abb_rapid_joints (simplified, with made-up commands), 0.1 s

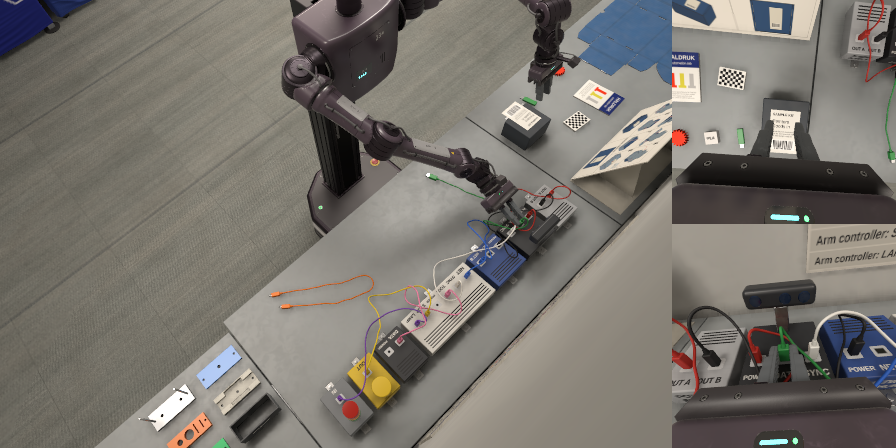R joints 71 -9 -121 42 -12 -48 -50, 726 70 67, 92 -1 -40, -1 -100 0, 15. L joints 86 73 -80 96 -84 -6 -68, 514 411 213, 25 0 -97, 0 -100 0, 29. Torso joints 759. Base. Camera 943 -727 1438, -40 24 -88, 67 74 -10
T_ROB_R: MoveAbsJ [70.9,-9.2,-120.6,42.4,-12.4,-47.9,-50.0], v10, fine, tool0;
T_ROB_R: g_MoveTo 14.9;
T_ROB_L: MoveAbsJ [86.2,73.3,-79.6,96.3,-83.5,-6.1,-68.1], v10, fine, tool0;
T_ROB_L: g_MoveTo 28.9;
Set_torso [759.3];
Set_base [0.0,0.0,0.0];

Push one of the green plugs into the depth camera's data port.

T_ROB_R: MoveAbsJ [70.6,-9.4,-120.2,41.8,-12.9,-47.2,-50.1], v30, fine, tool0;
T_ROB_R: g_MoveTo 29.0;
T_ROB_L: MoveAbsJ [86.2,73.2,-79.6,96.1,-83.6,-6.1,-68.1], v10, fine, tool0;
Set_base [0.0,-0.2,0.0];
